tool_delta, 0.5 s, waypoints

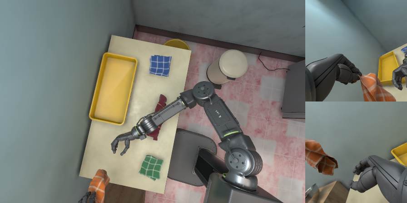R -166 833 -182, -32 15 -94, -95 0 32, 24, tips 13 23 103, 18 58 105, 4 61 105, -11 62 102, -23 63 92. L -211 617 -283, -17 87 47, 29 50 -82, 0, tips 9 -38 104, 18 -41 105, 4 -44 107, -11 -39 102, -23 -40 91. Base. Camera 995, 0 100 8, 100 0 0

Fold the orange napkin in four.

R503516530518529500507t499494501i500502500m500500500r500500500l500500500 L500500500500500500500t508470484i497517491m500512494r500500500l500500500 B500500500
